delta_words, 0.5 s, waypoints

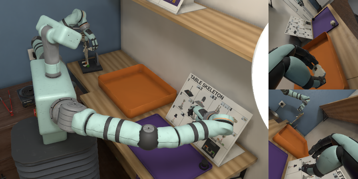R 268 796 927, -18 87 47, -31 -50 81, 25, tips 13 21 105, 17 58 105, 4 58 105. L -250 766 1540, 1 100 0, -80 1 60, 28, tips 13 -16 104, 18 -57 105, 3 -57 105. Base. Camera 1059, 1 57 82, 100 -2 0

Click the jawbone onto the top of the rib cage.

R right 0 close 1t500500500 L left 79 up 42 away 173 ccw 32 close 15t501486497i499509498m501505498 B500500500
